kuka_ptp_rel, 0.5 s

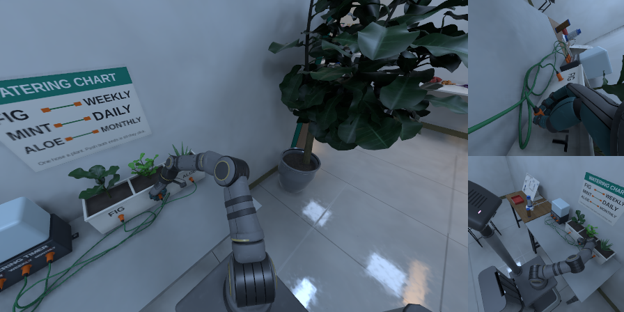R joints 35 56 49 79 0 45 -101, 584 74 57, 28 0 -96, 1 100 0, 8, tips 16 28 104, 18 49 105, 4 49 105. Torso joints 525. Base. Camera 3 103 688, 59 -50 -63, -65 -76 0

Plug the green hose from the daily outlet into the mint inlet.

PTP_REL {A1 0.68, A2 -0.62, A3 0.29, A4 1.31, A5 0.19, A6 -0.51, A7 -0.13}
GRIP(0.0)
SET_base({forward 0.3, left 0.3, turn_left 0.00})
